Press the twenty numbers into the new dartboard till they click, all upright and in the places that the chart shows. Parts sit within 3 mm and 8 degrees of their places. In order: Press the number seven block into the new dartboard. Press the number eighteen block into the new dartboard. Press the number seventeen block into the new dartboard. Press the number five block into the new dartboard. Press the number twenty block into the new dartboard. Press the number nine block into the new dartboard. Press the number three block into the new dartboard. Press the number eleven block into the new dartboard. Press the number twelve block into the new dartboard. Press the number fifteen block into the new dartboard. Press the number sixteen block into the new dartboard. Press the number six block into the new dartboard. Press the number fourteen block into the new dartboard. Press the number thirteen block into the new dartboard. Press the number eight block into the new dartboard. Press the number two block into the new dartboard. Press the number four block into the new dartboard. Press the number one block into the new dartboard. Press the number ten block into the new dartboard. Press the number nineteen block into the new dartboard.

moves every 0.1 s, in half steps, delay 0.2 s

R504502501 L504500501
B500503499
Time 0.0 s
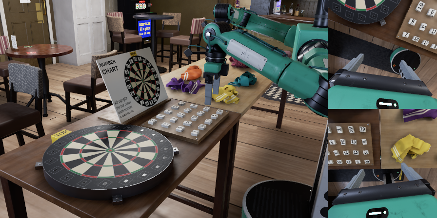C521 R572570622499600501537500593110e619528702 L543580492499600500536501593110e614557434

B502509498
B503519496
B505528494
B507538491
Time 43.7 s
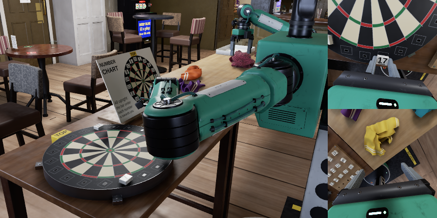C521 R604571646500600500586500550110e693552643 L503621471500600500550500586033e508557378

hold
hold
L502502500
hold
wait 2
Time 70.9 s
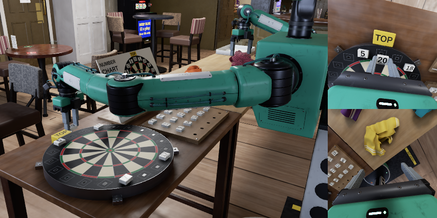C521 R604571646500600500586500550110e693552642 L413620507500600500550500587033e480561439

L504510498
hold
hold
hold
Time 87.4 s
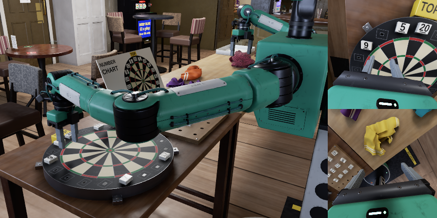C521 R604571646500600500586500550110e693552642 L430617477499600500549501587046e490562404

L598502570502498498500
L598502570500496498500
L598502570
L598502570500496500500
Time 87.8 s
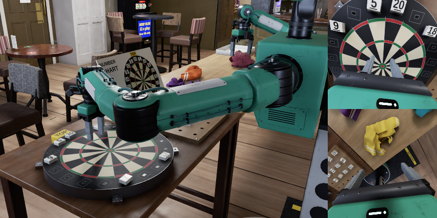C521 R604571646500600500586500550110e693552643 L450617492500600500547500588046e489562406

L598500570
L598500570502498498500e478510564
L596502570502498498500e478508568
L596502568502496500500
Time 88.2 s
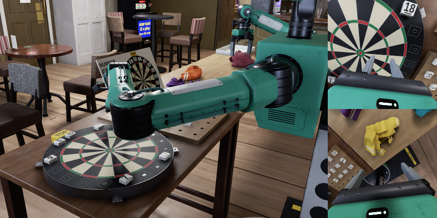C521 R604571646500600500586500550110e693552643 L467617505499600500545501589046e486564415

L596500568500496500500
L596500568
L596500568500498498500
L598500568502496500500e490512598
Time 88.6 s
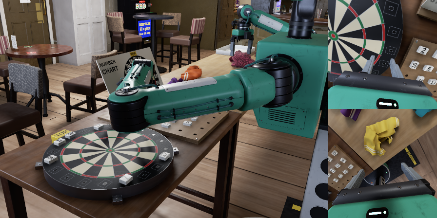C521 R604571646500600500586500550110e693552642 L487617520500600500543501590046e482566429

L598500568e494510604
L598502570502498500500e498510606
L594504568500498498500
L592504566500496498500
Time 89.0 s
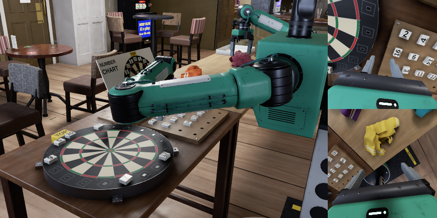C521 R604571646500600500586500550110e693552642 L507617535499600500541500591046e481568449

L586512560
L570522548502498500500
L548530530
L524530512
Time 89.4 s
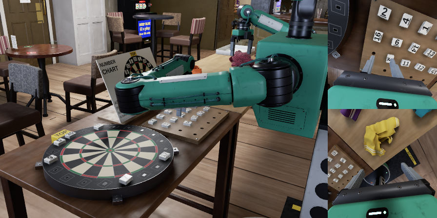C521 R604571646500600500586500550110e693552643 L525619549500600499539501592046e483571469

L506524502
L500516498
hold
hold
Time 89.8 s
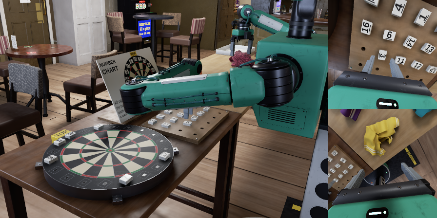C521 R604571646500600500586500550110e693552643 L529624552500600500539500592046e485574472

hold
hold
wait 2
L500502496
hold
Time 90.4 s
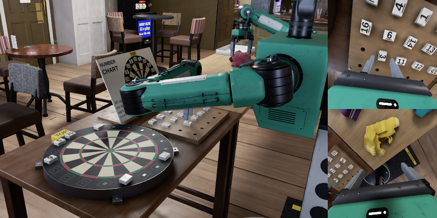C521 R604571646500600500586500550110e693552643 L529624552500600500539500592046e485574471

hold
hold
L502518496
L502534496
L502536496500498500500
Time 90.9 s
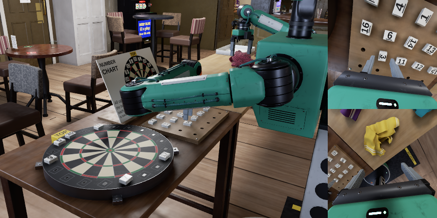C521 R604571646500600500586500550110e693552643 L529625552500600500539500592046e485575471

L502526496
L502518496e502506500
L502512498
hold
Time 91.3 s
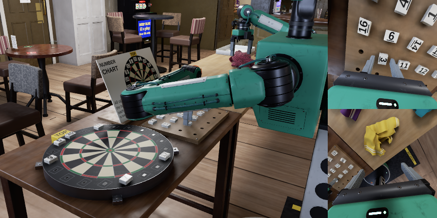C521 R604571646500600500586500550110e693552643 L529631552500600500538500593046e485578470

hold
L500500498500500500460
L500500498500500500460
L502500498500500500460
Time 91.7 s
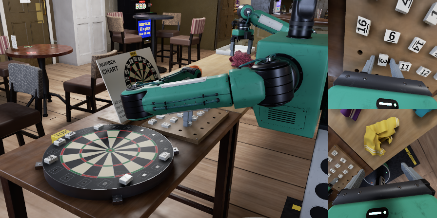C521 R604571646500600500586500550110e693552642 L529632552500600500538500593040e485577471

hold
L502496496
L500474496
L500450494500498500500
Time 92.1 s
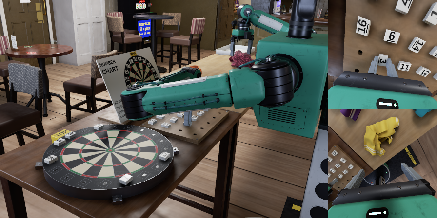C521 R604571646500600500586500550110e693552642 L529632552500600500538500593025e485577471

L496440478500486500500
L488444460500472500500
L478456434500464500500
L474468416500462500500
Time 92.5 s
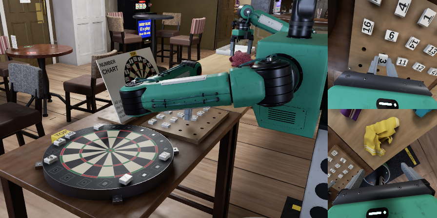C521 R604571646500600500586500550110e693552642 L528622549500600500532500595025e483572467

L472482404500462500500e488490400
L470492402500462500500e494492394
L470498402500462500500e502496392
L470502402498462500500
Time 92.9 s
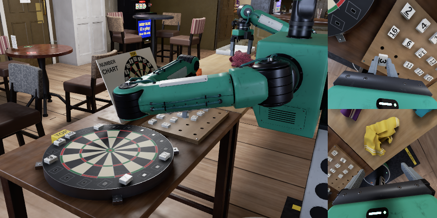C521 R604571646500600500586500550110e693552642 L523616532500600501505499600025e481570447

L470502402498462500500
L470502402500462500500
L470502402500462500500
L470502402500462500500
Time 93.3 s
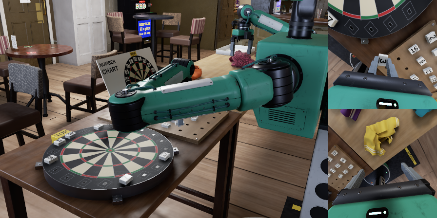C521 R604571646500600500586501550110e693552643 L516616512500600500478500597025e484569423

L470502404500462500500
L470502404498462500500
L470502402498462500500e556472398
L470502402500462500500e564470404
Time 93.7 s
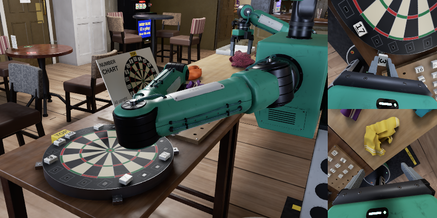C521 R604571646500600500586501550110e693552643 L510616492500600501452499588025e494566398

L470502404500462500500
L472504406500462500500
L474506414500462500500
L476510424500464500500
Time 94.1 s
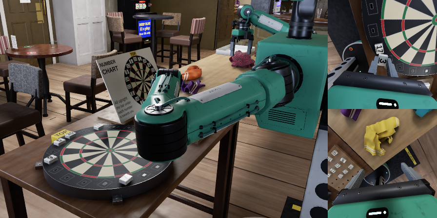C521 R604571646500600500586500550110e693552643 L504616473500600500430500571025e510560376

L482516442500470500500
L488520460500478500500
L494524478
L498524492
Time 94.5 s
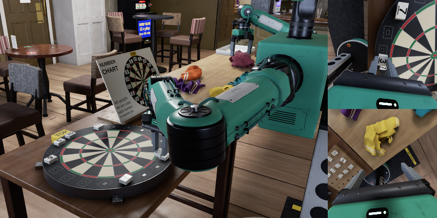C521 R604571646500600500586500550110e693552643 L499618458500600501415500553025e522556366

L502516498
hold
hold
hold
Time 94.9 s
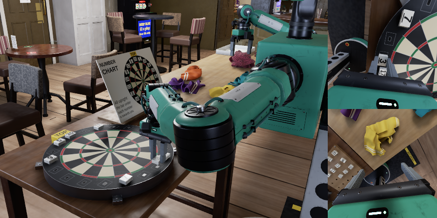C521 R604571646500600500586500550110e693552643 L498622457500600500414500550025e523556366

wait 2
L500502500500498500500
hold
L502502500
hold
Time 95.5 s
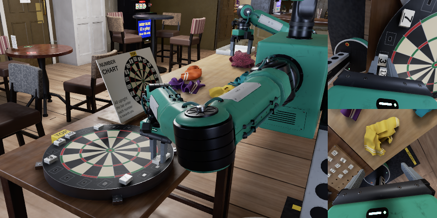C521 R604571646500600500586500550110e693552643 L498622457500600500413500550025e522556366

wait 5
L500504498
L498508498
L498512498500502500500
L500512498
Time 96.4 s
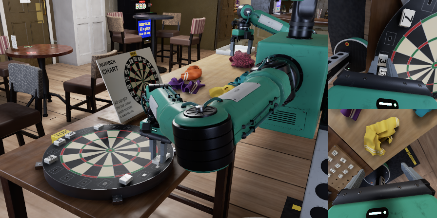C521 R604571646500600500586500550110e693552643 L498622457500600500413500550025e522556366

L500512498
L502512498
L502514498
L502514498
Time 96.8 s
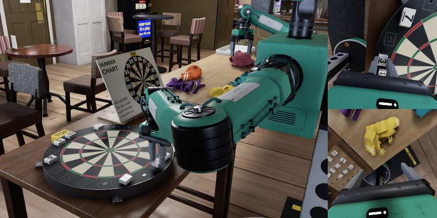C521 R604571646500600500586500550110e693552643 L498625457500600500414500550025e522556366

L502514498
L502514498
L502516498
L502520498
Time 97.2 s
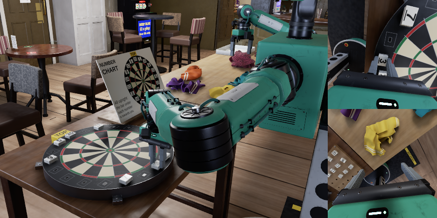C521 R604571646500600500586500550110e693552643 L498627457500600500414500550025e521557367

L502524498
L500502498
hold
hold
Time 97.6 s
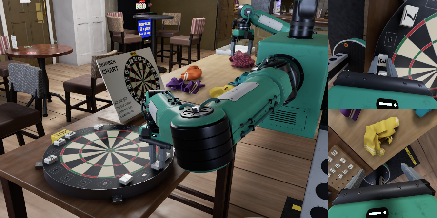C521 R604571646500600500586500550110e693552643 L498627457500600500414500550025e521557367

hold
hold
hold
L502500498
L502498498
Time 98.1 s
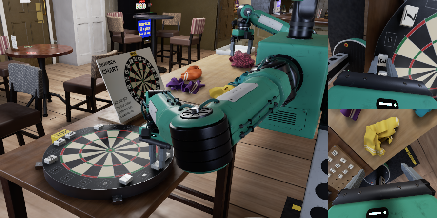C521 R604571646500600500586500550110e693552643 L498627457500600500414500550025e521557367

hold
hold
L502500498500500500500
hold
R502502498
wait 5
L502502498500500500521
hold
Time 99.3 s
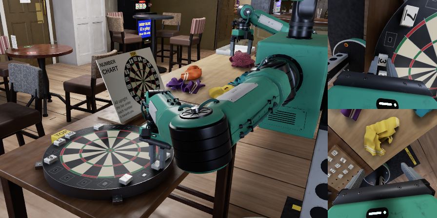C521 R604571646500600500586500550110e693552643 L498627457500600500414500550025e521557367

hold
hold
hold
L502486498
L502464498
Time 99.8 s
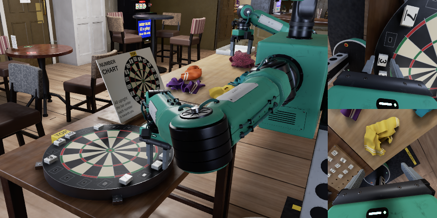C521 R604571646500600500586500550110e693552643 L498627457500600500414500550046e521557367

L506456514500508500500
L516464540500524500500
L526478568500536500500
L534488588500538500500
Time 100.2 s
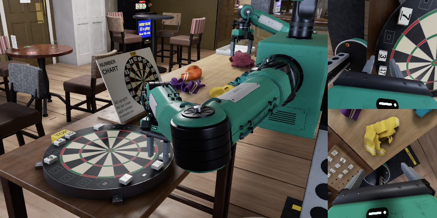C521 R604571646500600500586500550110e693552643 L500618462500600500420500559046e519557369

L538494600500538500500
L540498604500538500500e402538620
L542500606500538500500e408532628
L542500604502538500500
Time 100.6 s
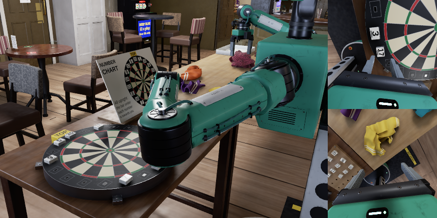C521 R604571646500600500586500550110e693552643 L506617481500600500436500577046e501564387

L542500602502538500500
L540500604502538500500
L540502604500538500500
L540502604500536500500
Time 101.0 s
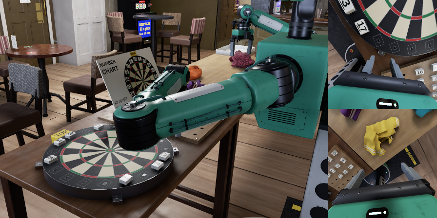C521 R604571646500600500586500550110e693552643 L515617506500600500463500593046e487570414

L540500602500536500500
L542500604502538500500e486506632
L542500604502538500500
L540500604502538500500
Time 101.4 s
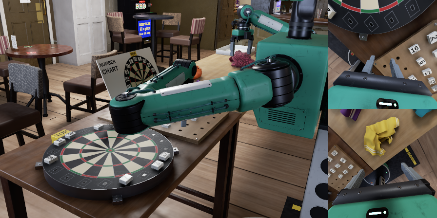C521 R604571646500600500586500550110e693552643 L522617525500600500485500599046e482573443

L540500602502538500500
L540502602502538500500
L540504600500538500500
L538508598500538500500
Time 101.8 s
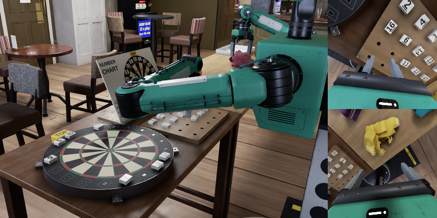C521 R604571646500600500586500550110e693552643 L530617547500600500513500599046e484573468

L532514582502532500500e528500582
L526524564502524500500
L516528538502516500500
L506530512
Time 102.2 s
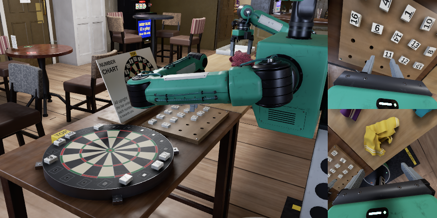C521 R604571646500600500586500550110e693552643 L537620565500600499535501593046e489572487

L500522500
L500514496
hold
hold
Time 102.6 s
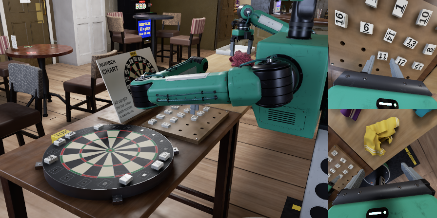C521 R604571646500600500586500550110e693552643 L538625567500600500538500592046e491575488

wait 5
L502500496
hold
hold
L500504496
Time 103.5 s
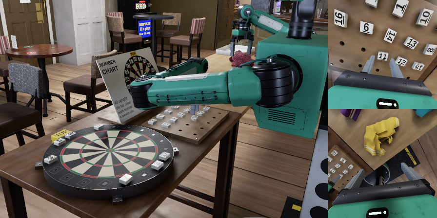C521 R604571646500600500586500550110e693552643 L538624567500600500538500592046e490575488

L502518498
L504532498
L506534498
L504526498
L502516498
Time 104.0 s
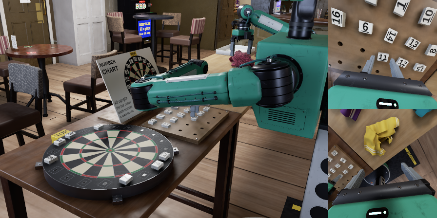C521 R604571646500600500586500550110e693552643 L538629567500600500538500592046e491578488

L500510498
hold
L502502496
L502502496502500500460
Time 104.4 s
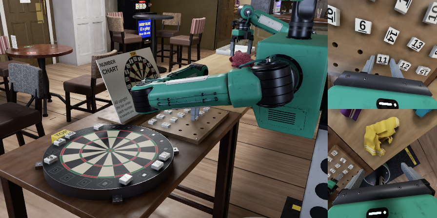C521 R604571646500600500586500550110e693552643 L538632567500600500538500592046e491579488

L502502496502500500460
L500500498500500500460
L500500498500500500490
L502496498500500500490
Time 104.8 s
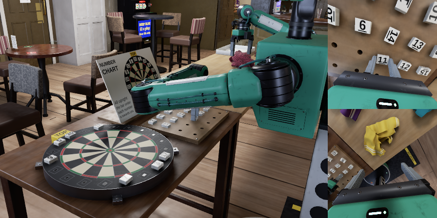C521 R604571646500600500586500550110e693552643 L538632567500600500538500592033e491579487

L502474496500500500490
L498448494
L484438478
L466442456500502500500e474466454
